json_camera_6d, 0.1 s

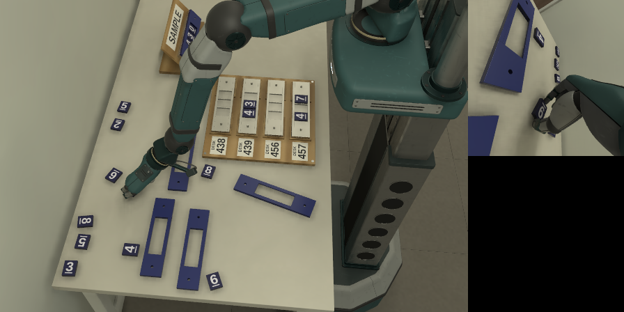R -276 89 1403, -34 25 90, -69 59 -43, 24, tips 14 20 124, 15 73 126, 6 43 74. Base. Camera 1989, 0 -58 -81
{"arm": {"position": [-0.276, 0.089, 1.403], "rotation": [0.642, 0.766, 0.030, -0.685, 0.591, -0.426], "gripper": 0.024, "thumb": [0.014, 0.020, 0.124], "index": [0.015, 0.073, 0.126], "middle": [0.006, 0.043, 0.074]}, "base": [0.000, 0.000, 0.000]}

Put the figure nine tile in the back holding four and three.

{"arm": {"position": [-0.276, 0.089, 1.404], "rotation": [0.643, 0.765, 0.029, -0.685, 0.591, -0.426], "gripper": 0.009, "thumb": [0.015, 0.023, 0.123], "index": [0.016, 0.066, 0.124], "middle": [0.006, 0.043, 0.072]}, "base": [0.000, 0.000, 0.000]}
